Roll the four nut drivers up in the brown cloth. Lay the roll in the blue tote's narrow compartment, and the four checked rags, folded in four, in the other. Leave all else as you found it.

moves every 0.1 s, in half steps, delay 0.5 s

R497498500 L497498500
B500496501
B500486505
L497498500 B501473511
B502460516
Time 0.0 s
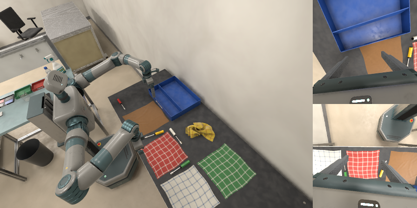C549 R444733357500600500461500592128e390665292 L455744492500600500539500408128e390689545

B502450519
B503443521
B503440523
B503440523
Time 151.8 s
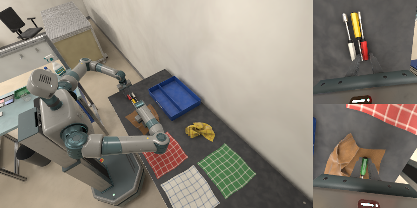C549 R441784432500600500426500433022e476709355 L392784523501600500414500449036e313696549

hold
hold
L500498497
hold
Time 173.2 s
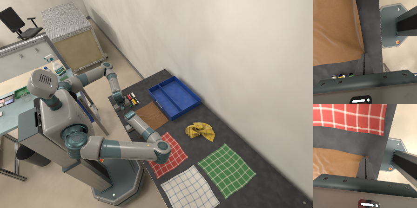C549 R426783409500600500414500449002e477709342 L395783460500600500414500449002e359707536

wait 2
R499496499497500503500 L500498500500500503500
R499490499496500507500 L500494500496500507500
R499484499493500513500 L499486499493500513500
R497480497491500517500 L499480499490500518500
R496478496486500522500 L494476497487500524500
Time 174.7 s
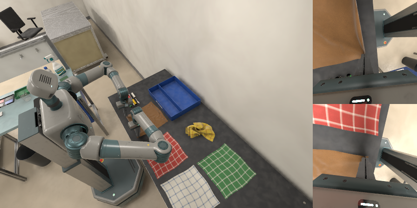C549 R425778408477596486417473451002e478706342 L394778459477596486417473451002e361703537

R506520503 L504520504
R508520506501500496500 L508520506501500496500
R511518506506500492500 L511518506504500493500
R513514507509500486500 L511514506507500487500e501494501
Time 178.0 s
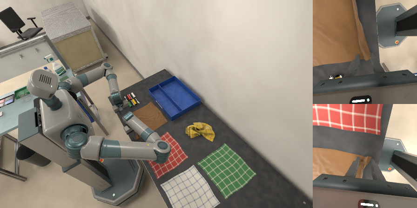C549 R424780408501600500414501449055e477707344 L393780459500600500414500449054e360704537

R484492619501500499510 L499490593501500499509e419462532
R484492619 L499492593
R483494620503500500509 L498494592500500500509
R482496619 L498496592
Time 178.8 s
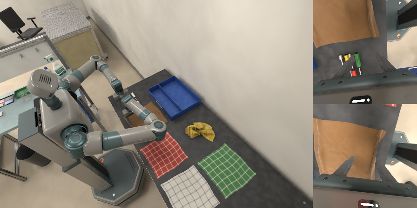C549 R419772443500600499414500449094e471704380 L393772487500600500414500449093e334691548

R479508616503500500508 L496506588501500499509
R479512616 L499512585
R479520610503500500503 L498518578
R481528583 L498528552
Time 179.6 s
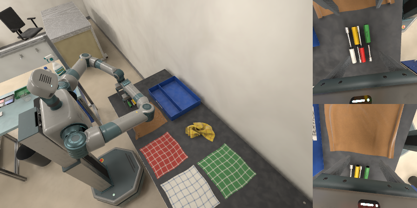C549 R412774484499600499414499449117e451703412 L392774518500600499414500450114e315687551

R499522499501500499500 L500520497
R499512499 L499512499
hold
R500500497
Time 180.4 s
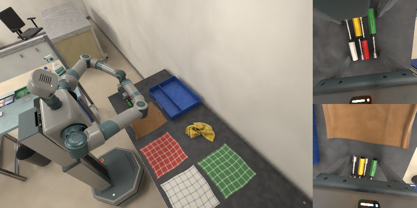C549 R409784494500600500414500449117e444708417 L392784524500600500414499449117e316690550

hold
hold
R499498496 L499496496
R500498494
hold
L500498497
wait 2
R499496499500500500497 L500498497501500499497
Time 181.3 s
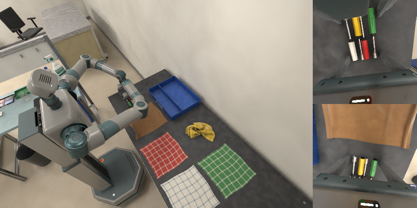C549 R409784494500600500414500449117e444708416 L392784524500600500414499449117e316690550

hold
R499496499500500500497 L500498497500500500497
R500498497500500500497
R500498497500500500497 L500498497500500500497
R500498497501500499497
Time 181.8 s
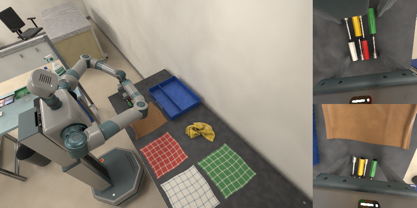C549 R409784493500600500414500449115e444708416 L392784524500600500414500449114e316690550

R499498496501500499497 L497496497500500500497
R499498496500500500497 L497496497
hold
hold
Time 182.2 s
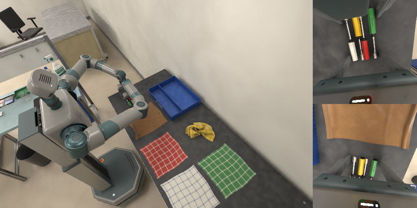C549 R409784494500600499414500449109e444708416 L392784524500600500414500449108e316690550

R499498499
hold
R499498499501500499497 L500498497501500499497
hold
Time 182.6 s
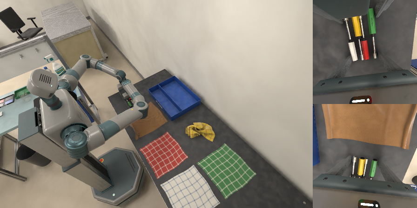C549 R409784493500600500414500449105e444708416 L392784524500600500414500449105e316690550

R500498497500500500497 L500498497500500500497
hold
R500498497500500500497 L499498499500500500497
hold
R497498497500500500497 L499498499500500500497
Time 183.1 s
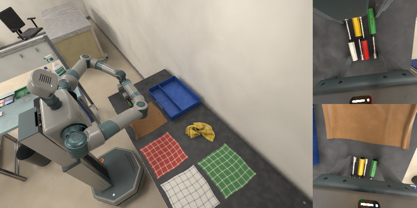C549 R409784493500600500414500449102e444708416 L392784524500600500414500449102e316690550

hold
R500498497501500501497 L500498497500500500497
hold
R500498497500500500497 L500498497501498499497
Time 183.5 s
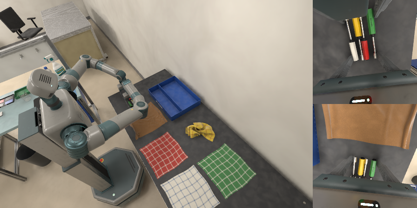C549 R409784493500600500414500449096e444708416 L392784524500600500414500449096e316690550

hold
L497498497500500500500
hold
R500498497501500499497 L499496499500500500497
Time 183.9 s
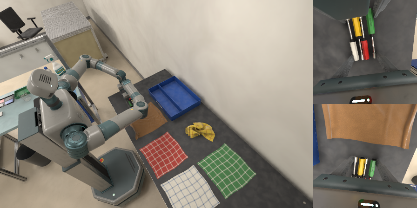C549 R409784493500600500414500449090e444708416 L392784524500600499414500449090e316690550

hold
R500498497501500501497 L500496497500500500497
L500498497
R499498499500500500497 L500498497501500501497
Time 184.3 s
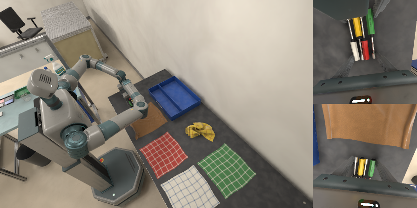C549 R409784493500600499414500449087e444708416 L392784524500600500414500449087e316690550

hold
R499498499500500500497 L500498497500500500497
hold
R500496497500500500497 L499498499500500500497
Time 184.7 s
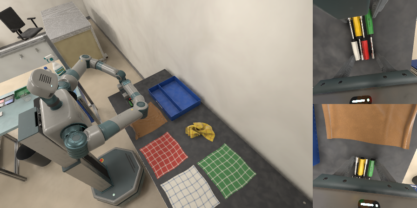C549 R409784493500600500414500449081e444708416 L392784524500600499414500449081e316690550

hold
R499498496501500499497 L497498497500500500497
hold
R500498497500500500497 L499498496500500500497
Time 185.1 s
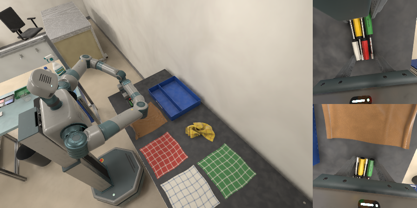C549 R409784494500600500414500449075e444708416 L392784524500600500414500449075e316690550

hold
R500498497500500500497 L500498497500500500497
hold
R500498497500500500497 L500498497501500499497
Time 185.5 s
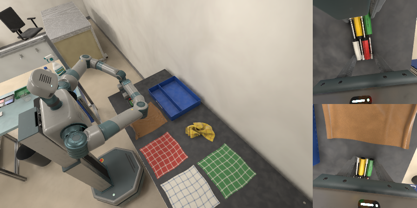C549 R409784493500600500414500449069e444708416 L392784524500600500414500449069e316690550

hold
R499498499500500500497 L499496499500500500497
hold
R499498499501500499497 L499496499500500500497
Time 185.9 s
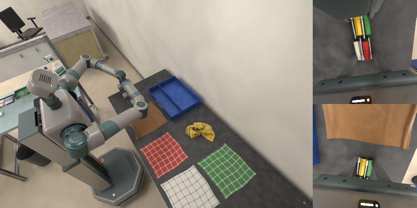C549 R409784493500600500414500449063e444708416 L392784524500600499414500449063e316690550

hold
R500496497500502500497 L499498496500500500497
hold
R500496497
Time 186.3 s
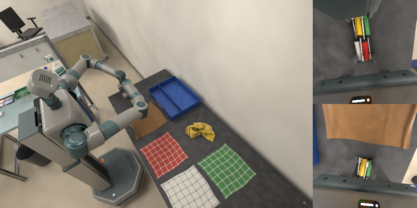C549 R409784493500600500414500449057e444708416 L392784524500600500414500449057e316690550

hold
hold
hold
hold
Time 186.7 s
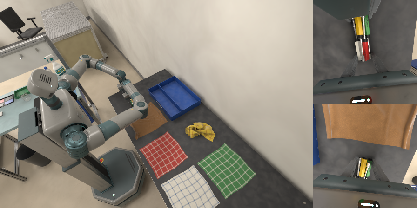C549 R409784493500600500414500449054e444708416 L392784524500600500414500449053e316690550

hold
hold
hold
hold
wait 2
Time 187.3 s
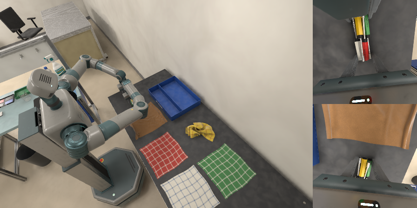C549 R409784493500600499414500449054e444708416 L392784524500600499414500449053e316690550

L499498499501500501497
hold
hold
hold
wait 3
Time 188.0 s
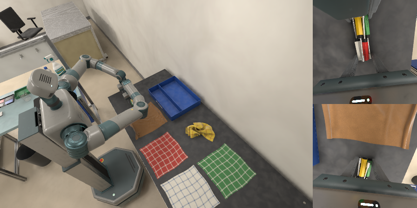C549 R409784493500600499414500449054e444708416 L392784524500600500414500449053e316690550

hold
hold
hold
hold
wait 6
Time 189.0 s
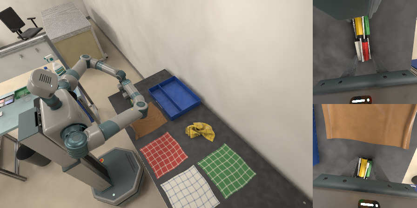C549 R409784493500600499414500449054e444708416 L392784524500600500414500449052e316690550

hold
hold
hold
hold
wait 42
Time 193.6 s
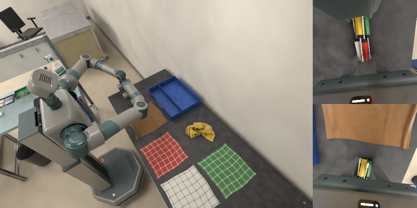C549 R409784493500600499414499449054e444708416 L392784524500600500414500449052e316690550

hold
hold
hold
hold
hold
L499496496500500500500
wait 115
R499492499 L500492497
R500488497 L500488497
R500480497 L500480497
R501474496 L500474494
R504472490 L503472492
R507472487 L506472486
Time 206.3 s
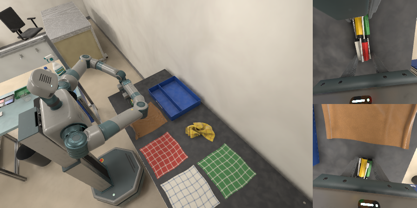C549 R409784493500600499414499449054e444708416 L392784524500600500414500449052e316690550

R510478482e517486489 L509478480
R512482480e519486487 L512482480
R512486480 L510488482
R510490485 L509490486
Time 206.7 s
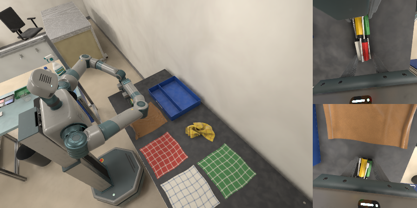C549 R410781493500600499414500449054e445706416 L392781524500600500414500449052e316689551

L504492490
hold
L499496496
hold
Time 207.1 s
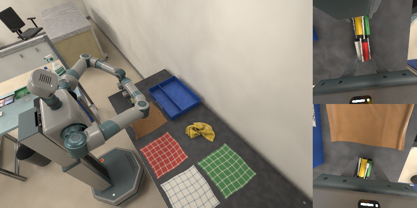C549 R411778491500600500414500449054e448704414 L394778521500600500414500449052e318688551

hold
hold
hold
hold
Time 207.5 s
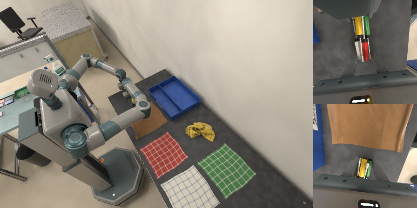C549 R412777489500600500414500449054e449704413 L395777520500600500414500449052e319688551

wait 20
R500496497501500499500
hold
hold
hold
hold
hold
hold
hold
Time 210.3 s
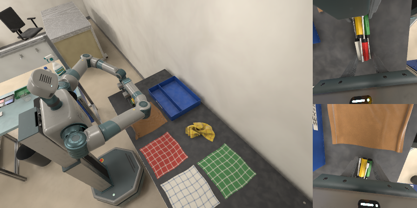C549 R412777489500600500414500449054e449704413 L395777520500600500414500449052e319688551

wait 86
R509496486 L507496485
R517494472 L517494472
R533492451 L532492449
R543490435 L543490435e568504492
R550490428 L549490427
R552492424 L552490424
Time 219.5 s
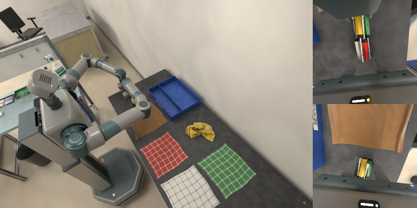C549 R412777489500600500414500449054e450704413 L395777520500600500414500449052e319688551

R552494424 L550492423
R552494424 L550494423
R553496426 L552496424
R553496426 L552496424
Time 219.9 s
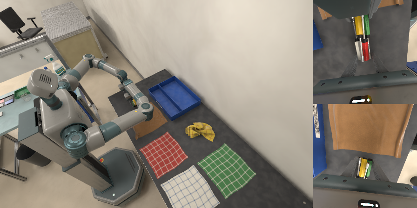C549 R418776481500600500414500449054e457703404 L401777512500600500414500449052e329689550

R553498426 L552498424e585510467
R553500426 L552498424e585508464
R555500427e532490424 L553500426
R555502427e529490424 L553500426
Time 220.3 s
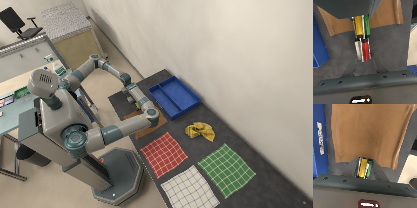C549 R427776469500600500414500449054e466703391 L410776499500600500414500449052e343692546

R556504426e526490421 L553502426
R552506427 L550504426
R545510434 L543508433
R535516447 L533514445
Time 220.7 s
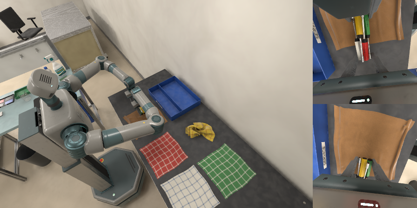C549 R437776457500600500414500449054e472703377 L419776487500600500414500448052e358693540

R523522461 L523522461
R514526475 L514526475
R507526487 L506524486
R503520494 L500520494
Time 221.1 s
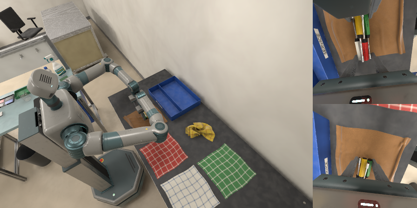C549 R446777444500600500414500449054e477701364 L429777475500600500414500449052e371696533

R500514497 L497512497
R499510499 L499508499
hold
hold
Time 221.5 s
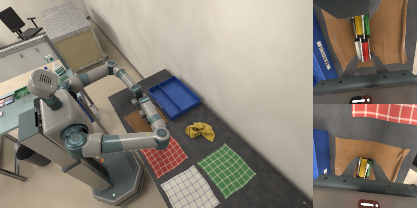C549 R451781438500600500414500449054e477703358 L433781468500600500414500449052e376699529

hold
hold
hold
hold
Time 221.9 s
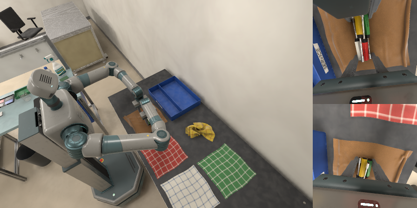C549 R451784438500600500414500449054e477705358 L433784468500600500414500449052e376700528

R499498501
hold
hold
hold
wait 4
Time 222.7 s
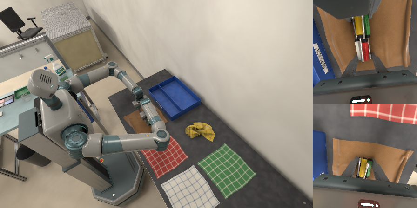C549 R451784438500600500414500449054e477705358 L434784468500600500414500449052e376700528

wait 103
R494498497 L494498494
R492498497 L490498493
R489498494 L489498491
R487498496 L487498493
R489500494 L487498490
R489500494500500500503 L487498493500502500504
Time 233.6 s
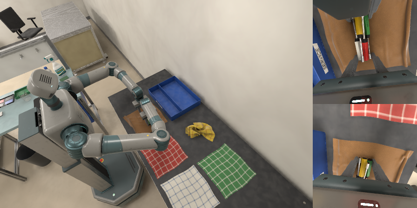C549 R451784438500600500414500449054e477705358 L433784468500600500414500449052e376700528

R490500496 L490498493
R493498496500500500505 L494500497500500500505
hold
R499498499500500500506 L499500499500500500506
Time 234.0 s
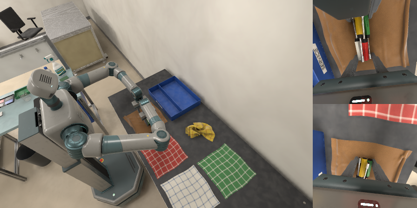C549 R449784437500600500414500449054e477705358 L432784467500600500414500449052e375701529

L499498499
hold
hold
hold
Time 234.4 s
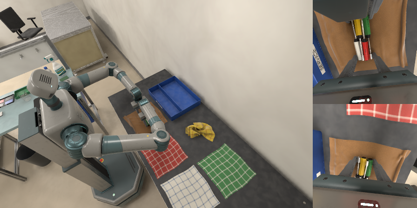C549 R448784436500600500414500449062e477705357 L431784466500600500414500449061e375701529

hold
hold
hold
L497498500
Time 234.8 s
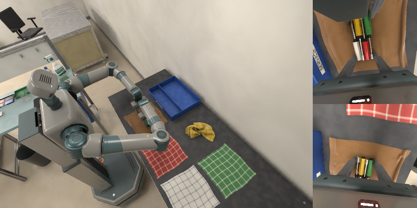C549 R448784436500600500414500449068e477705357 L431784466500600500414500449068e375701528

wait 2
R499490499 L497490500
R499480499 L497480500
R499464499 L499466501
R500454500500500500490 L500454500500500500491
R514450503 L510450510
R530452507500500500491 L520452520500500500482
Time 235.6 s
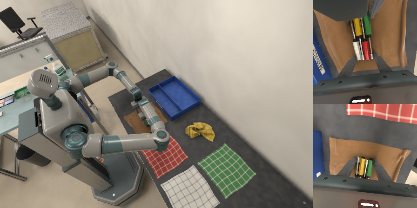C549 R448784436500600500414500449068e477705357 L431784467500600500414500449068e375701529

R548464515 L535464533
R561476522500500500494 L548474540500500500494
R568488529 L556488543
R569496533500500500495e500486523 L562496540500500500494e520488489
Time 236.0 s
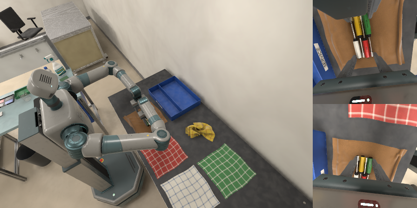C549 R449777437500600500414500449058e478702357 L431777467500600500414500449059e375697530

R566502536 L562502537
R567506538501500499494 L563506536501500499495
R562512535 L558512533
R555518530 L551518529
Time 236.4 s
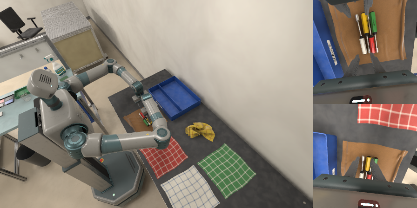C549 R458772440500600500414500449043e479698358 L438772473500600500414500449043e376694530

R537526520 L537526520
R522530512 L522530512
R508528506 L511528506
R504522501 L504522501
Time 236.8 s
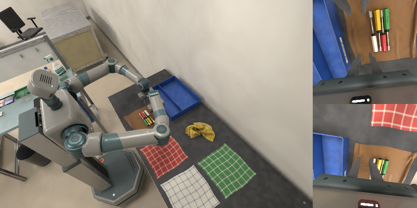C549 R470774447499600500414499449032e478697363 L449774480500600500414499449032e380693527

R500512500
hold
hold
hold
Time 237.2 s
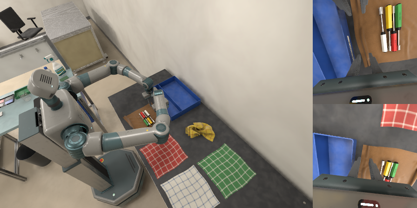C549 R475779450499600500414499449032e477699366 L455779483500600500414500449032e382696525

R499504499 L499504499
R500508500 L499508499
R500512500 L499514499
R500512500 L499512499
R499514499 L497512500
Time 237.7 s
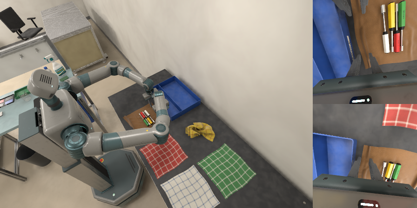C549 R475780450500600500414500449032e477700366 L455780483500600500414500449032e382697525

R497512497 L497512500
R497508497
L500504500
hold
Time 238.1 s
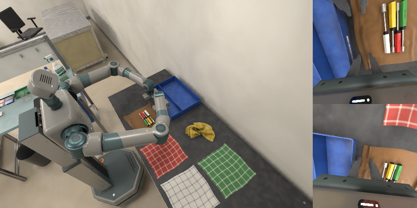C549 R476782450500600500414500449032e476701366 L455783483500600500414500449032e382698524

hold
hold
hold
R497500500 L497500497
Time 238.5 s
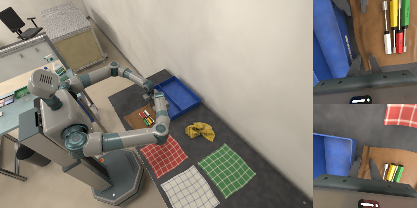C549 R476784450500600500414500449032e476702366 L455784484500600500414500449032e382699524

R497502500 L497502497
R497504500 L499506499
R499506499 L499506499
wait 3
R499504499
